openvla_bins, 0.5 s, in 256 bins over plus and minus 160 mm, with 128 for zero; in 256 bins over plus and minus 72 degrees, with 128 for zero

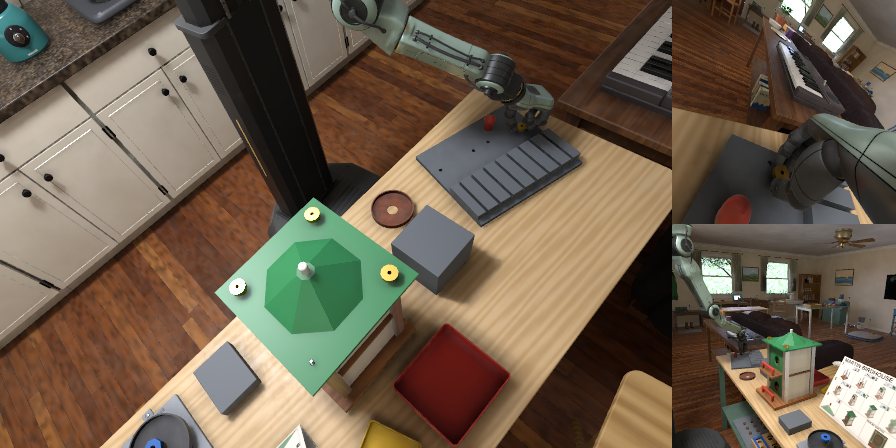R 507 -273 1099, 18 50 85, 95 -31 -2, 19, tips 19 37 148, 30 74 150, 8 76 150, -13 49 76. Base. Camera 915, -18 -50 -85

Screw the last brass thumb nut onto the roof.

128 128 128 128 128 128 9 128 126 129 128 128 128 128 128 128 128 128 124 128 128 128
